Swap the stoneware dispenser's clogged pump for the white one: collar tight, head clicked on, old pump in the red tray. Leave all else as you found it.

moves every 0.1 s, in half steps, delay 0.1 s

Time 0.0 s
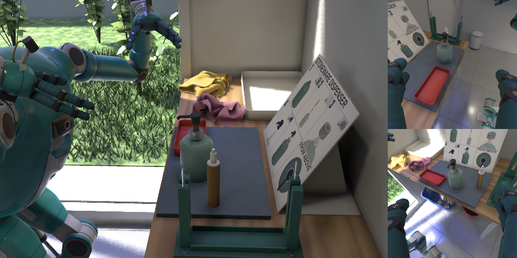C526 R433579458570550550553509416126t500425646i512574647m488574647e388615393 L465587577525538411404498472126t500575645i512426647m488426647e438634651

hold
B499498494
B496492479
B493486461
B490482448
B489481445
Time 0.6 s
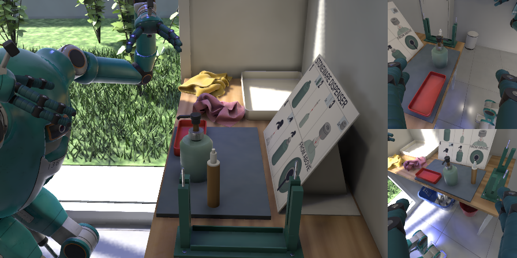C526 R425579449574550544547509412126t500425646i512574647m488574647e378615389 L466587565518538409402498480126t500575645i512426647m488426647e443634644

B491483454
B494489470
B498496488
hold
hold
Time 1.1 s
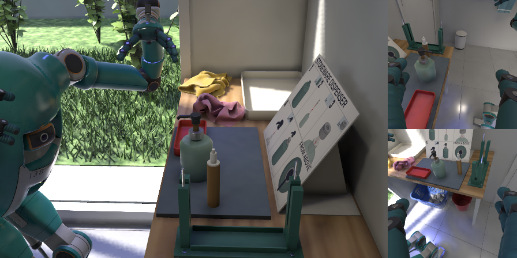C526 R409579437579550535536509407126t500425646i512574647m488574647e352615381 L464587546507539408400498492126t500575645i512426647m488426647e453634625

hold
hold
hold
hold
R510500515500490500500t500501500i500499500m500499500 L505502491505492503500t500498500i500502500m500502500
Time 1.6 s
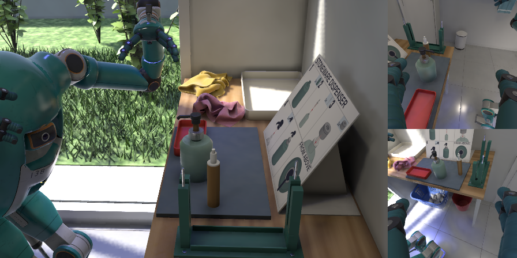C526 R410579437579550536536509407126t500425646i512574647m488574647e353615382 L465587547507538408400498491126t500575645i512426647m488426647e453634625

R517498532500478497500t500505500i500495500m500495500 L511504479511484507500t500490500i500510500m500510500
R524498544500470497500 L515504471513480510500t500488500i500512500m500512500
R531500552500466497500t500504500i500496500m500496500 L517504466514476512500t500489500i500511500m500511500
R542504556502464496500t500504500i500497500m500497500 L519504465517474512500t500492500i500511500m500511500
R548510559502464496500t500505502i500496501m500496501 L519506465517474512500t500494500i500511500m500511500
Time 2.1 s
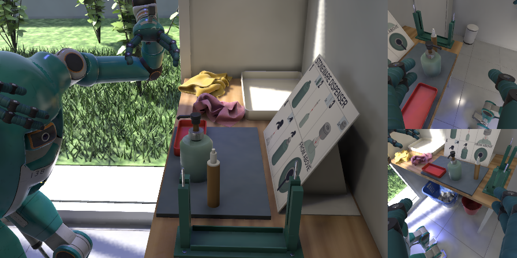C526 R416579448569549553557508418121t500430646i512568647m488568647e355613381 L468588540518549415404492474106t500562646i512439647m488439647e454624628

R558520561502468493500t500501500i500498500m500498500 L521506466515474513500t500494500i500511500m500511500
R566528562502472493500t500504501i500496501m500496501 L521506466515474513500t500494500i500511500m500511500
R571536561503476495500t500511502i500491502m500491502 L521504466515474513500t500493500i500511500m500511500
R570540557502482496500t500501500i500499500m500499500 L520504467514474512500t500493500i500511500m500511500
R557538547502488496500t500505500i500496500m500496500 L517504474512478509500t500492500i500511500m500511500
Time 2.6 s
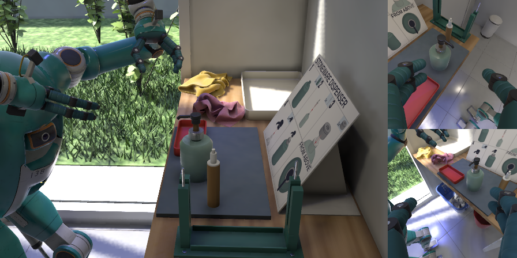C526 R433586465554546570577507437105t500439648i512561648m488561648e358605381 L474590530530565430414487451081t500553646i512455647m488455647e457603628

R543532535502494496500t500493498i500505498m500505498 L512502480511484507500t500491500i500512500m500512500
R536528530502496496500t500495498 L511502481508488507500t500491500i500511500m500511500
R538530529e527476502 L511502479508486507500t500491500i500505500m500505500
R545538536502500496500e564518501 L514504476511482507500t500491500i500505500m500505500
R552546543e588546499 L516504472513480510500t500489500e528470445
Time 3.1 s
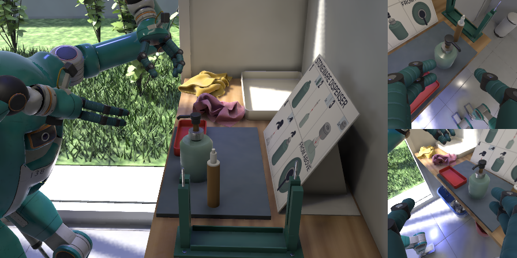C526 R445595475552544573580505441114t500434646i512565647m488565647e362592382 L478591524535573442424486437055t500541646i512468647m488468647e464594618

R557556547500502497500i500501500m500501500e592548507 L520504467514478512500t500496499i500506499m500506499e528466438
R559562550500504497500 L520502464516476510500t500498500i500501500m500501500
R559568550502510496500 L520506464517474512500t500496499i500502499m500502499e521464430
R558568546501516494500 L520504464517474512500t500488498i500506499m500506499e512454437
R558570538501522494500 L520504464516474510500t500499500i500499500m500499500e506452442
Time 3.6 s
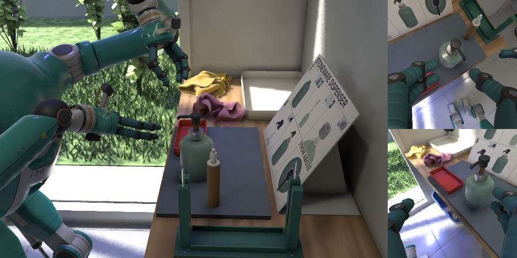C526 R461611488556542572578503437116t500433645i512566647m488566647e386605385 L483592515536585462441489420043t500532645i512473646m488473646e471586601

R559572530501528494500 L522504463516474510500t500500501e503454442
R555566515501532494500 L523504464514474512500t500503501e499454440
R549558505501536494500 L523504464514474512500e496456440
R540548496500534497500 L519506470513478510500e494462447
R531534491500530497500 L515502473511484507500e491466456
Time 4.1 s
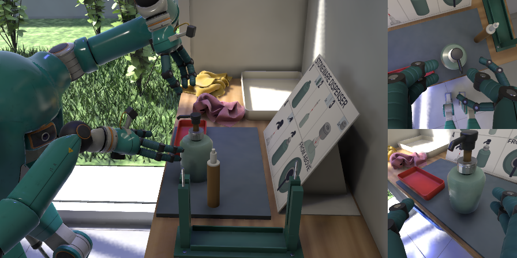C526 R476628493574538555559501419116t500433645i512566647m488566647e401625395 L488594506533593484463497407041t500530646i512472646m488472646e472573585

R518520494500518497500 L510502484506490505500e493478475
L503500495
R502500499500502500500
hold
Rt500503500i500498500m500498500 L500502500t500498500i500501500m500501500
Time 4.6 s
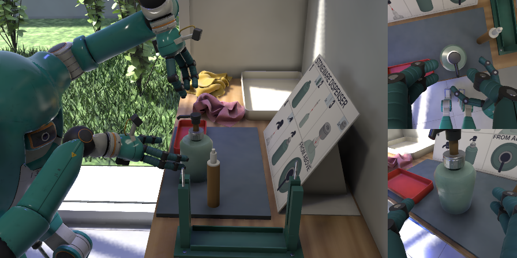C526 R479632492580537547550500414116t500433645i512566647m488566647e404633399 L490594503531595490469500405041t500530646i512472646m488472646e471568578

R506508498500502500500t500506500i500495500m500495500 L503516498t500496499i500502500m500502500e499500506
R515518496 L509534495t500498500i500501500m500501500e499500508
R531524507i500495500m500495500 L515554493500498500500e503510508
R547526521i500495500m500495500 L518570491t500498500i500502500m500502500
R556528530t500501500 L517566492t500495500i500505500m500505500
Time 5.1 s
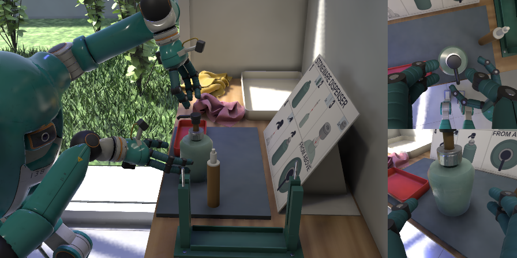C526 R484636493581537546549500413104t500439645i512560647m488560647e404635401 L492603502531595490469500405038t500528645i512473646m488473646e471569580

R555526531t500502500i500495500m500495500 L513550495
R541520524t500503500i500495500m500495500 L508526497499500498500t500495500i500505500m500505500
R528514516t500504500i500495500m500495500 L502510499t500500501i500505500m500505500
R515508509i500495500m500495500 Lt500501500i500505500m500505500
R505502503t500503500i500495500m500495500 Li500505500m500505500
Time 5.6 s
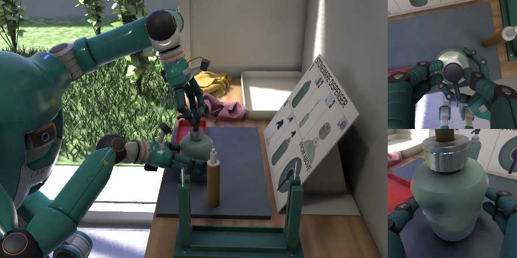C526 R495641499580538546550500413094t500442645i512553647m488553647e412640410 L495612500531594490469500405027t500524646i512479646m488479646e473574580

Rt500503500i500495500m500495500 Li500505500m500505500
Rt500504500i500495500m500495500 Li500505500m500505500
Rt500504500i500495500m500495500 Li500505500m500505500
Rt500504500i500495500m500495500 Li500500499m500505500
R500500500t500504500i500499500m500500501 Li500499500m500505500
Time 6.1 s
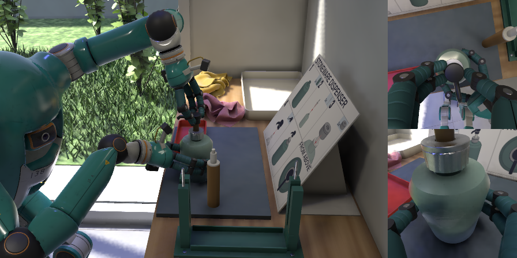C526 R496641499581537546549500413083t500447645i512548647m488548647e412640410 L495612501531594490470500405022t500525646i512485647m488486647e473574580

Rt500502500m500501500 Lm500505500
Rt500508500i500494500m500493500 Lt500497499i500502499m500502499
Rt500518499i500485499m500485499 Lt500489496i500509497m500507496
Rt500527497i500477498m500477498 Lt500487496i500510497m500508496
R500502500 L500494500t500487496i500510497m500509496
R500508500t500528496i500477497m500477497 L500488500t500485495i500512496m500511495
R500512500 L500482500t500483494i500514495m500513495
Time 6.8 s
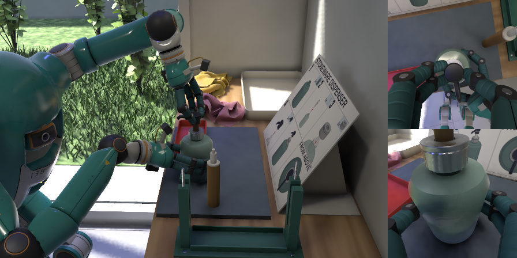C526 R496641499581537546549500413078t500450645i512545647m488546647e412641410 L495612501531594490469500405018t500522645i512485646m488490646e473574580

R500516500 L501482502t500485494i500513495m500511495
L510482515
L520484532
L534502557
L545526577
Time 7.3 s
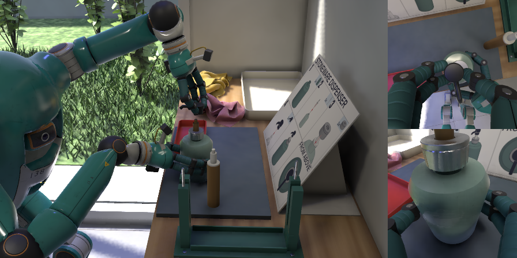C526 R496642499581536546549500413078t500450645i512545646m488546647e412641410 L497607505532594490469500405017t500522645i512485646m488490646e472573583

R500512500 L551538587
R500508500 L552540589
R500506500 L551540587
L549540589
L547546583e476518564
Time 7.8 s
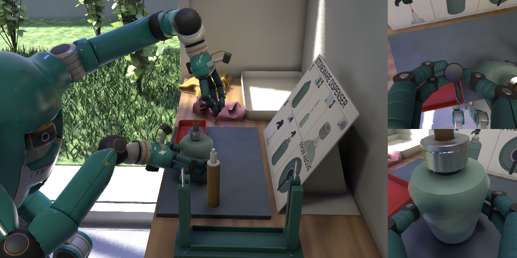C526 R496642499581537546549500413078t500450645i512545646m488546647e412641410 L511617529531594490469500405017t500522645i512485646m488490646e469580602

L543556575
L532576557
L519592534
L510598515
L504592505
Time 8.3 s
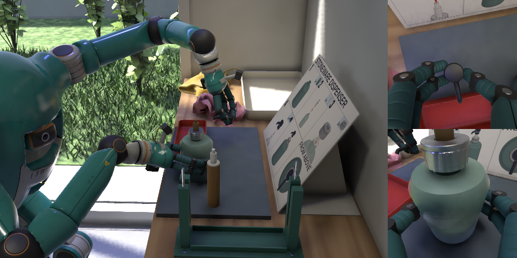C526 R496642499581537546549500413078t500450645i512545646m488546647e412641410 L520637544531594490470500405017t500522645i512485646m488490646e465587615

L500572500
L499548498t500487496i500511496m500509497
L500526500t500495499i500505499m500504499
L500510500t500501500i500499500m500499500
Lt500502500i500498500m500498500
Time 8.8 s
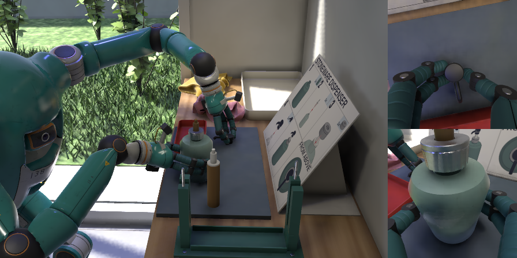C526 R496642499581537546549500413078t500450645i512545646m488546647e412641410 L520651544532594490470500405018t500523645i512485647m488490646e465593616

L500502500t500503500i500497500m500497500
Lt500503500i500496500m500496500
Lt500509500i500488500m500481500
Lm500478500
Lt500504500m500477500
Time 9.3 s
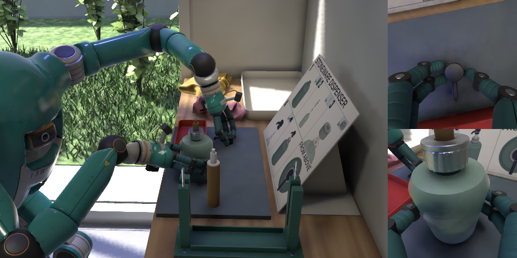C526 R496642499581537546549500413078t500450645i512545646m488546647e412641410 L520651544532594490470500405033t500530645i512477647m488482646e465594616

Rt500529496i500476497m500477497 L500500500t500499500m500483500
L500484500t500497500m500489500
Rt500530496m500476497 L500464500500502500500t500503500i500494500m500489500e497480500
L503436500501512502500m500500501
L503412500502522503500m500504501
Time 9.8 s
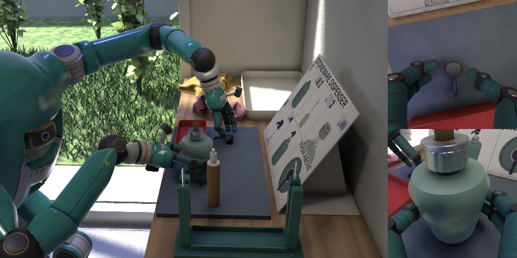C526 R496641499581537546549500413078t500450645i512545646m488546647e412641410 L520645544531594489468500405051t500532645i512469647m488459646e465592617

L500404500504530505500i500498500m500507501
L500400497504536505500
L496410488505536506500
L489424476505536506500
L483442462508536507500
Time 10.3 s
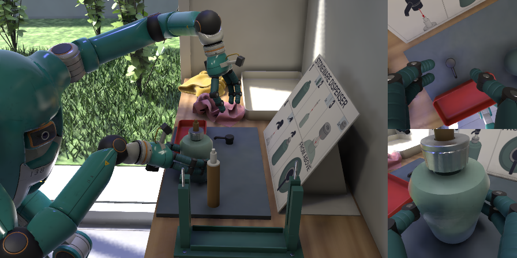C526 R496642499581537546549500413078t500450645i512545646m488546647e412641411 L519621542522596484441501419052t500535645i512466647m488465647e465584614

L477454452509536505500
L471468444509534505500e517478446
L467478435511534507500
L464484431512534506500
L463484427512536506500
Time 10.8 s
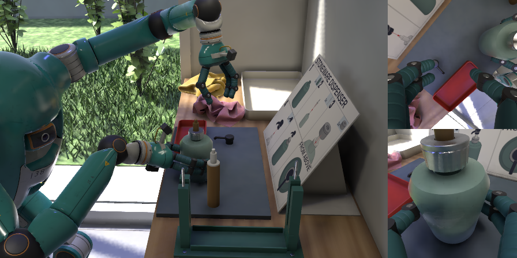C526 R496642499581537546549500413078t500450645i512545646m488546647e412641410 L511611528512598487418502443052t500535645i512466647m488466647e470579600

L462488428512536506500
L462490428511534507500
L462490428511534507500e501474426
L463488430511534504500e493464427
L469488441508528504500e491468436
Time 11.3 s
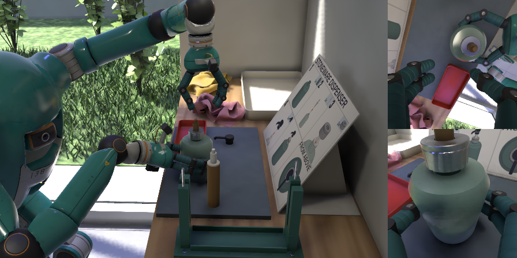C526 R496642499581537546549500413078t500450645i512545646m488546647e412641410 L500607509503600496404502474052t500535645i512466647m488466647e473574580

L477492454506522505500e489474447
L487496474504512502500e492484471
Le497494490
hold
hold
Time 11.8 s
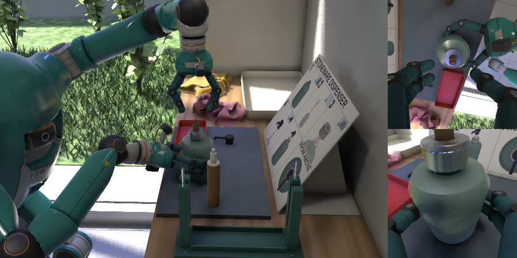C526 R496642499581537546549500413078t500450645i512545646m488546647e412641410 L495606501500600500401500487052t500535645i512466647m488466647e470568569

hold
hold
L502516499t500499500i500501500m500501500
L500536497500502500500t500494499i500505499m500505499
L500558497500502503500t500495500i500505500m500505500
L500568497i500505500m500505500
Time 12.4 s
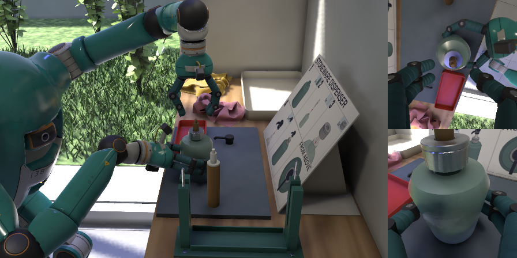C526 R496642499581537546549500413078t500450645i512545646m488546647e412641410 L495609500501600500401501488050t500534645i512467647m488467647e471570570

L502560499t500496500i500504500m500504500
L500540500t500496500i500505500m500505500
L500522500t500496500i500505500m500505500
Lt500496500m500505500
Lt500501500i500504500m500505500
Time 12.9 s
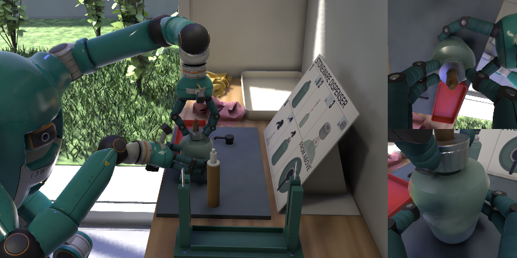C526 R496642499581537546549500413078t500450645i512545646m488546647e412641410 L495622500500600499401499488036t500527645i512475646m488474646e474576571

Li500505500m500505500
Lt500494499i500504499m500504499
Lt500483495i500510497m500510497
Lt500473490i500517494m500517494
L500500500t500473489i500519493m500519493
L500500500500492500500t500473489i500520493m500520493
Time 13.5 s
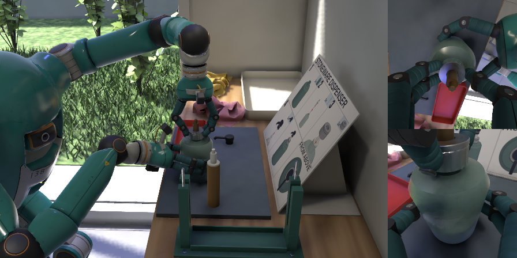C526 R496642499581537546549500413078t500450645i512545646m488546647e412641410 L495622500500600500401499488030t500525645i512478646m488477646e474576571

L503500500500480500500
L503500500500466500500
L502500499500450500500
L500498500500426500500e496486501
L501498502498408501500
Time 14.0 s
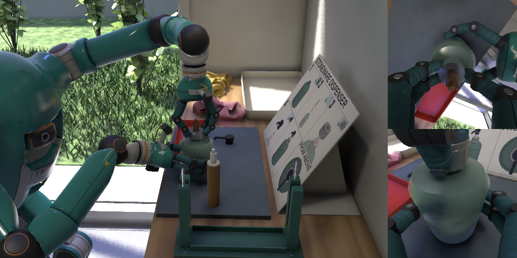C526 R496642499581537546549500413078t500450645i512545646m488546647e412641410 L495622500500600500409500458030t500525645i512478646m488478646e473576571

L503500500498398501500
L501498502498398501500
L501498502501398502500e494486499
L501500502500398503500
L500498500498398501500
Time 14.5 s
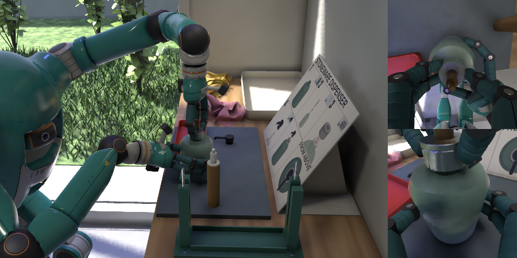C526 R496642499581537546550500413078t500450645i512545646m488546647e412641410 L495622500500600500480500402030t500525645i512478646m488478646e472573571

L501498502500396500500
L501498502500396500500e493482501
L500498500498398501500
L500498500498398501500
L501498502498398501500
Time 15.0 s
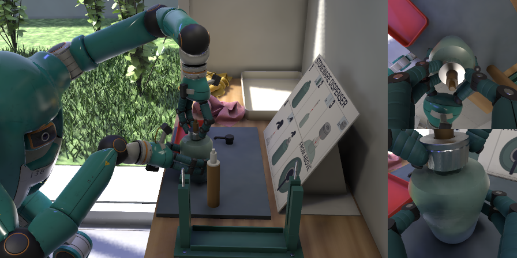C526 R496642499581537546550500413078t500450645i512545646m488546647e412641411 L495622500500600500569500428030t500525645i512478646m488478646e471569571

L500498500498398501500e492480499
L500498500500398500500
L500498500500396500500
L500498500498398501500
L501498502498398501500
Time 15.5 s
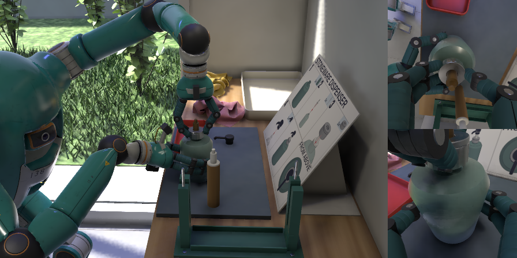C526 R496642499581537546550500413078t500450645i512545646m488546647e412641410 L495622500500600500599500515030t500525645i512478646m488478646e469565571

L500498500500398500500
L500498500500398500500e488478494
L502498499498398501500t500480493i500515495m500516495
L502498499498396501500t500493498i500505499m500505499
L502498499498404501500t500501500i500499500m500499500
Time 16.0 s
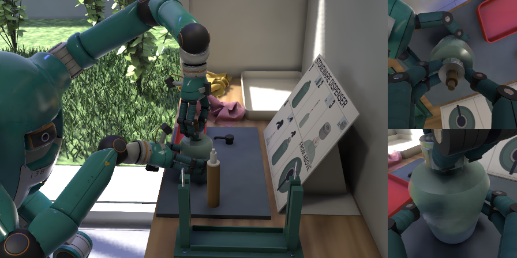C526 R496642499581537546550500413078t500450645i512545646m488546647e412641410 L495622500500600500545501589030t500525645i512478646m488477647e467560570

L500498500500442500500t500502500i500498500m500498500
L503500500500486500500t500503500i500497500m500497500
L502500499500540500500t500503500i500496500m500496500
L500500500502584499500t500505500i500494500m500494500
L500502500502604499500t500503500
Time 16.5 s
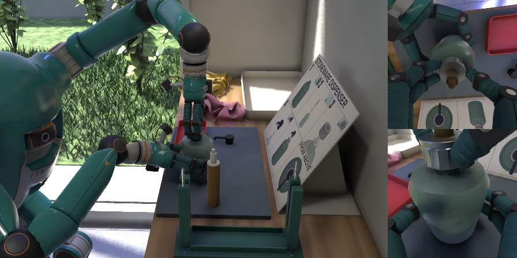C526 R496642499581537546550500413078t500450645i512545646m488546647e412641410 L495622500500600499532501595038t500529645i512473647m488473647e466559570

L500502500502606499500i500497500e508514504
L500502500502606499500
L500500500500608500500
L500502500500608500500
L500500500502608499500
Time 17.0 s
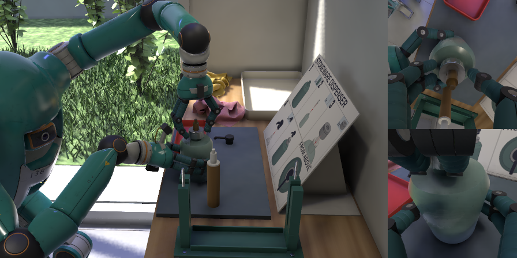C526 R496642499581537546550500413078t500450645i512545646m488546647e412641410 L495622500499600500597501524045t500531645i512470647m488469647e469564571

L500500500502606499500e504510499
L502500499500608500500
L500500500500608500500
L500502500500606497500
L500500500500606497500
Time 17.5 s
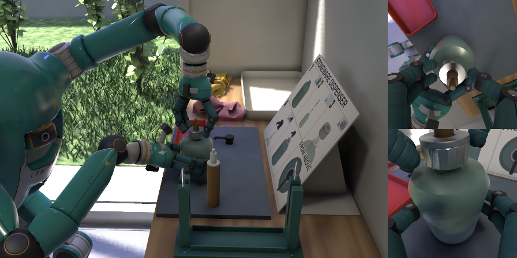C526 R496642499581537546550500413078t500450645i512545646m488546647e412641410 L495622500499600500573500432045t500531645i512470647m488469647e470568571

L500500500502608499500
L500500500500608500500e505508496
L502502499500606500500
L502500499500606500500
L500502500502606499500
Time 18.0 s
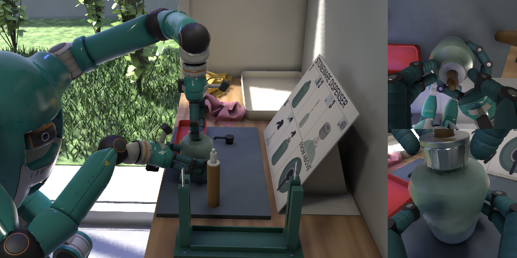C526 R496642499581537546550500413078t500450645i512545646m488546647e412641410 L495622500500600500482500402045t500531645i512470647m488469647e472571572

L500500500500606497500
L499500498500606500500
L500502500500608500500e503508500
L502502499500608500500
L500500500502606499500
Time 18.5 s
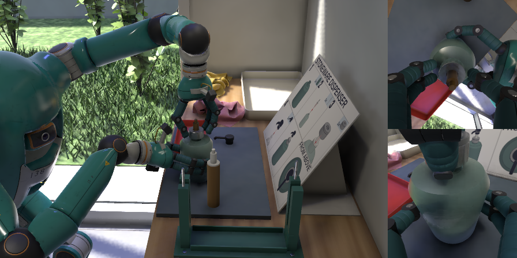C526 R496642499581537546550500413078t500450645i512545646m488546647e412641410 L495622500500600500407500462045t500531645i512470647m488469647e473575571

L500500500502608499500t500496501i500504500m500505500
L500500500500608500500i500505500
L500500500500606500500t500495500i500505500m500506500e502504499
L500500500500606500500t500494500i500505500m500506500
L502500499500600500500t500494500i500505500m500506500
